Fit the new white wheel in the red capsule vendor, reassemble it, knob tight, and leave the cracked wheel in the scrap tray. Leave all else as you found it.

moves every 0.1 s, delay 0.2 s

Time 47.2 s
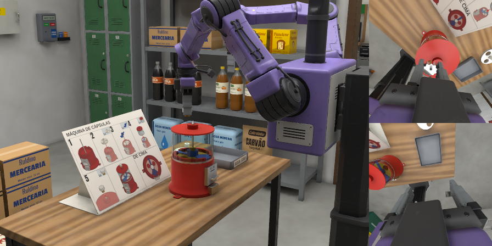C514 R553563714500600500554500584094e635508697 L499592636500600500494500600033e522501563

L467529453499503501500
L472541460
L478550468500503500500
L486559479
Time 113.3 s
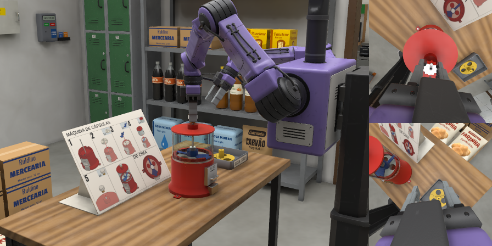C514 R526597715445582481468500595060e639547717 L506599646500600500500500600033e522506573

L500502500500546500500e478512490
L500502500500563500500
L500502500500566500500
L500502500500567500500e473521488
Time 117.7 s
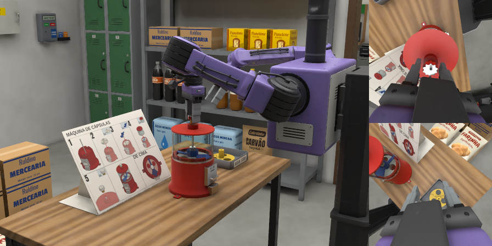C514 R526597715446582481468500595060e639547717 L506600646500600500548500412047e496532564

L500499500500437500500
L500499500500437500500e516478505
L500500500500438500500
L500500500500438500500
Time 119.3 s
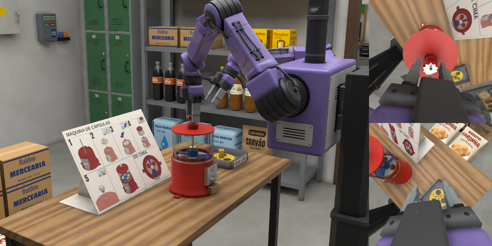C514 R526597715446582481468500595060e639547717 L506600646500600500454500589047e528504576

L499500500500500500460
L500500500500500500460
L500500500500500500466
hold
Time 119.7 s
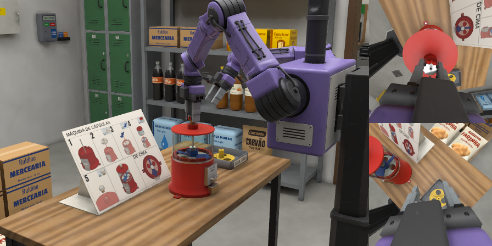C514 R526597715446582481468500595060e639547717 L506600646500600500450500587033e529504576

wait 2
L500500500500522500500
L500500500500543500500e479507490
L500500500500559500500
L500500500500562500500
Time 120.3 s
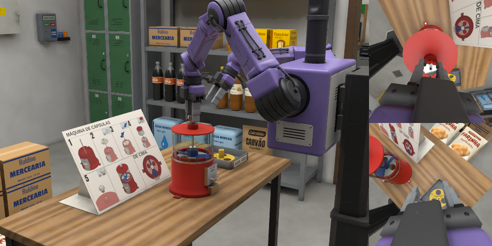C514 R526597715446582481468500595060e639547717 L506600646500600500455500589033e528504576

L500500500500563500500e472515487
L500500500500562500500
L500500500500562500500
L500500500500562500500e475520489
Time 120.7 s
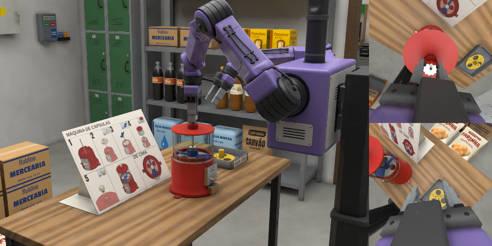C514 R526597715446582481468500595060e639547717 L506600646500600500527500596033e518508572

L500500500500563500500
L500500499500563500500
L500500499500562500500e479522492
L500500499500562500500
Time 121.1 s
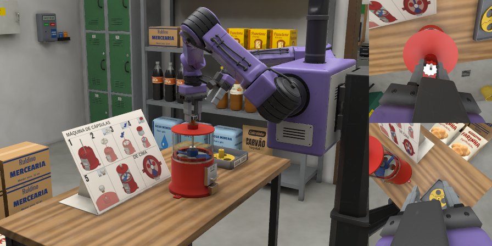C514 R526597715446582481468500595060e639547717 L506600646500600500587500550033e509515568

L500500499500562500500
L500500499500563500500e483524495
L500500499500563500500
L500500499500562500500e485525496
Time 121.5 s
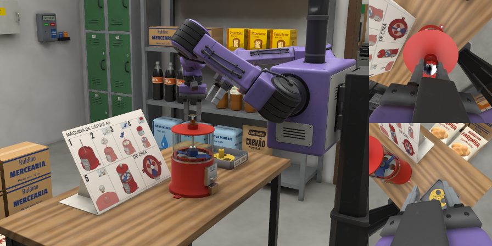C514 R526597715446582481468500595060e639547717 L506600646500600500597500476033e502522565

L500500499500562500500
L500500499500562500500e489524498
L500500499500563500500
L500500499500563500500e491524499
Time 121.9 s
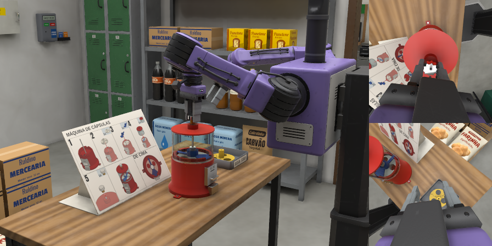C514 R526597715446582481468500595060e639547717 L506600646500600500544500410033e496533564

L500500500500563500500
L500500500500562500500e493524500
L499500500500562500500
L499500500500562500500e495523501
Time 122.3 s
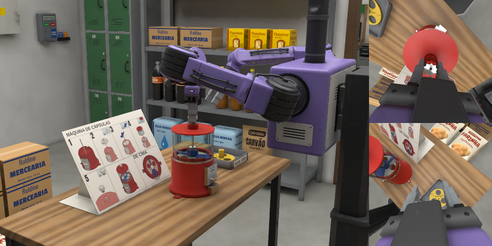C514 R526597715446582481468500595060e639547717 L506600646500600500478500403033e494539563

L499500500500563500500
L499500500500559500500e496523500
L500500500500541500500
L500500500500520500500
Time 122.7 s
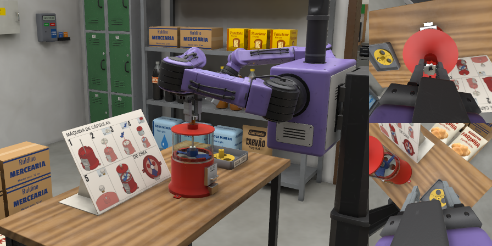C514 R526597715445582481468500595060e639547717 L506600646500600500416500446033e492547563

L500500500500506500500
hold
hold
L500500500500500500514
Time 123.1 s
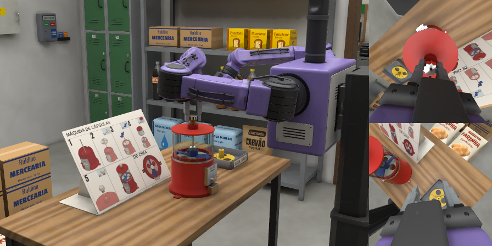C514 R526597715446582481468500595060e639547717 L506600646500600500402500479033e491551564

hold
hold
hold
L500500500500496500500
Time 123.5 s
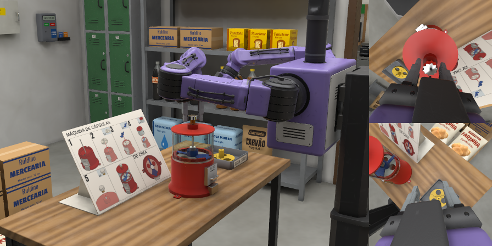C514 R526597715446582481468500595060e639547717 L506600646500600500402500479047e491551564

L500500500500478500500
L500500500500458500500e502485499
L500499500500444500500
L500499499500439500500e504479499
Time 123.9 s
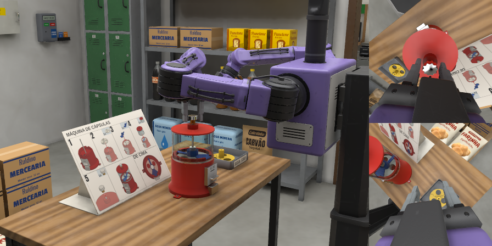C514 R526597715446582481468500595060e639547717 L506600646500600500409500458047e492548564

L500499499500438500500
L500500500500437500500e506478500
L500500500500437500500
L500500500500437500500e507479501
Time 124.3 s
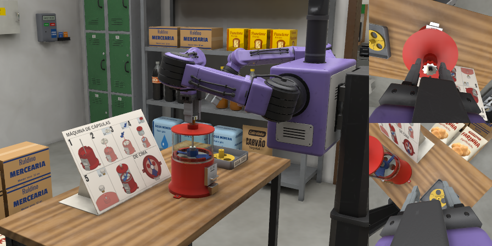C514 R526597715446582481468500595060e639547717 L506600646500600500454500411047e493543563

L500499500500438500500
L501499500500438500500e509479502
L500499500500438500500
L500500500500437500500e512478503
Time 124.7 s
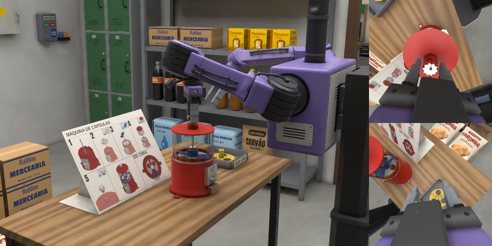C514 R526597715446582481468500595060e639547717 L506600646500600500530500405047e495534563

L500500500500437500500
L500500499500438500500e514478504
L500499499500438500500
L500499499500438500500e516479506
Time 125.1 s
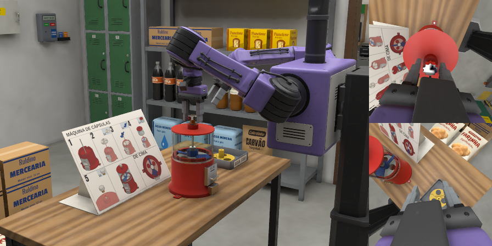C514 R526597715446582481468500595060e639547717 L506600646500600500588500453047e500526565

L500499500500437500500
L500500500500438500500
L500500500500438500500e521480509
L500500500500438500500
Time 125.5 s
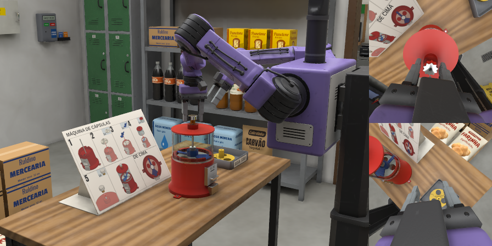C514 R526597715446582481468500595060e639547717 L506600646500600500596500528047e506518566

L500499500500437500500
L500499500500437500500e524483510
L500499500500438500500
L500500500501438500500
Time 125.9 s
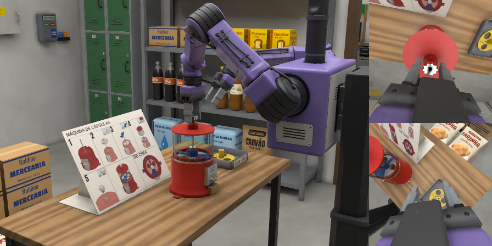C514 R526597715446582481468500595060e639547717 L506600646500600500549500587047e514511570

L500500500500438500500e527487512
L500500500500441500500
L500500500500459500500
hold
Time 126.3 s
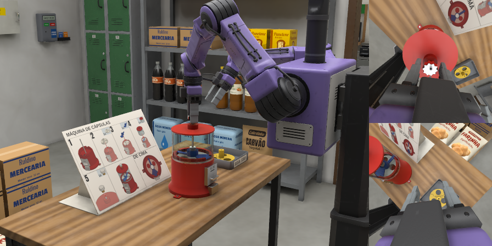C514 R526597715446582481468500595060e639547717 L506600646500600500475500597047e523505574

hold
L500500499500500500460
L500500499500500500460
L500499500500500500466
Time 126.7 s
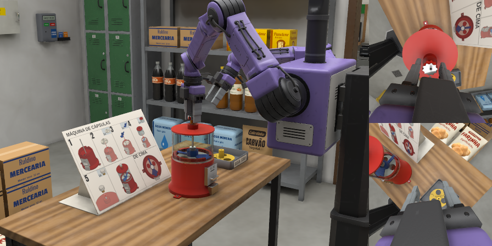C514 R526597715446582481468500595060e639547717 L506600646500600500450500587045e528504576

hold
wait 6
L500499500500521500500
L500499500500543500500e479507489
L500499500500559500500
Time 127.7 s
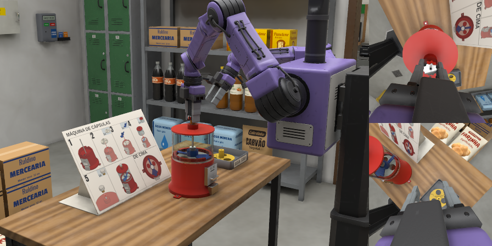C514 R526597715446582481468500595060e639547717 L506600646500600500451500587033e528504576

L500499500500562500500
L500499500500562500500e472515486
L500499500500562500500
L500499500500563500500
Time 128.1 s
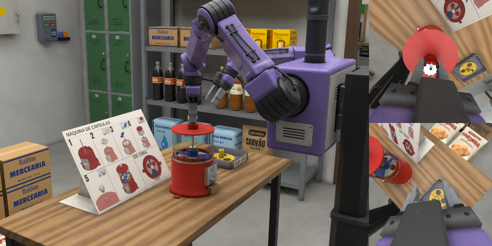C514 R526597715446582481468500595060e639547717 L506600646500600500508500600033e520507573

L500499500500563500500e475519489
L500499500500563500500
L500499500500562500500
L500499500500562500500e479523492
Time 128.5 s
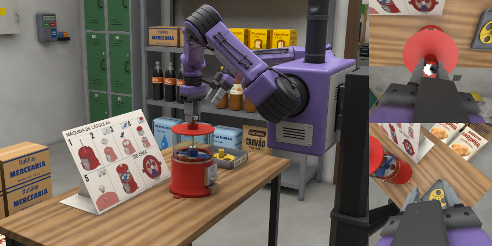C514 R526597715445582481468500595060e639547717 L506600646500600500581500558033e509515568

L500499500500562500500
L500499499500563500500
L500499499500563500500e484523495
L500499499500562500500
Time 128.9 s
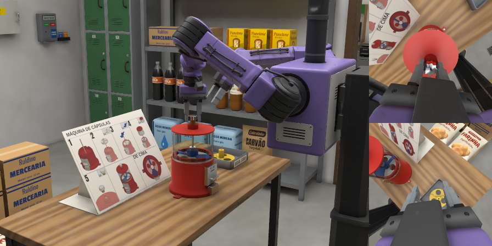C514 R526597715446582481468500595060e639547717 L506600646500600500600500495033e503521566

L500499499500562500500e486525496
L500499500500562500500
L500499500500563500500e489524498
L500499500500563500500
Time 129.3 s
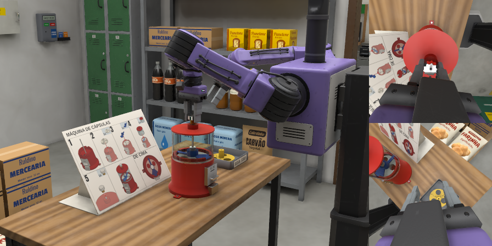C514 R526597715446582481468500595060e639547717 L506600646500600500568500427033e498529564

L500499500500563500500e491524499
L500499500500562500500
L500499500500562500500e493524500
L500499500500562500500
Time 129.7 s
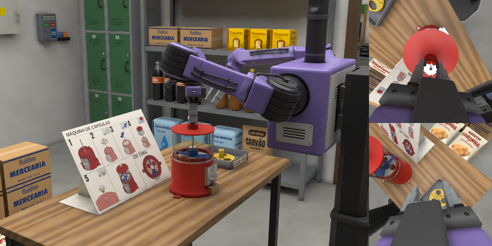C514 R526597715446582481468500595060e639547717 L506600646500600500487500401033e494539563

L500499500500563500500e495523501
L500499500500563500500
L500499500500559500500e497522502
L500499500500541500500
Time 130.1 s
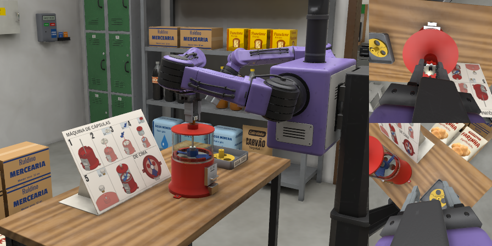C514 R526597715446582481468500595060e639547717 L506600646500600500422500438033e492548563

hold
L500499500500506500500
hold
hold
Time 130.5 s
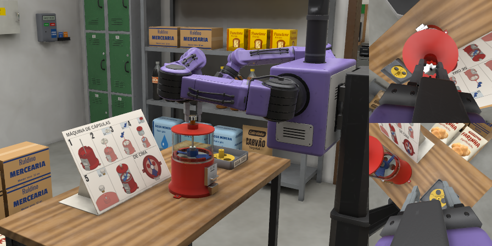C514 R526597715446582481468500595060e639547717 L506600646500600500402500479033e491552564

L500499500500500500514
hold
hold
hold
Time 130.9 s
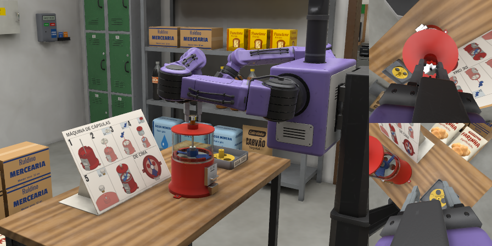C514 R526597715446582481468500595060e639547717 L506600646500600500402500480047e491551564

L501500500500496500500
L501500500500478500500
L500500499500458500500e502485499
L500500499500443500500
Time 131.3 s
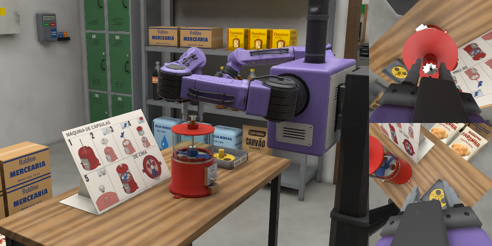C514 R526597715446582481468500595060e639547717 L506600646500600500404500472047e491550564

L500499499500438500500e504479499
L500499500500437500500
L500499500500438500500e505479499
L500499500500438500500
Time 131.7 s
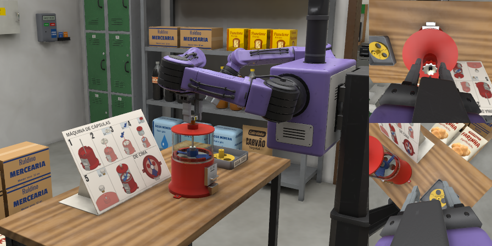C514 R526597715446582481468500595060e639547717 L506600646500600500446500416047e493543563

L500500500500438500500
L500500500500437500500e509477501
L500500500500437500500
L501499500500437500500e510479502
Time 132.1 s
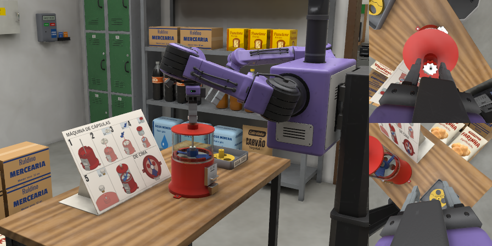C514 R526597715446582481468500595060e639547717 L506600646500600500520500402047e496534564

L500499500500438500500
L500499500500438500500
L500500500500438500500e514478504
L500499500500438500500
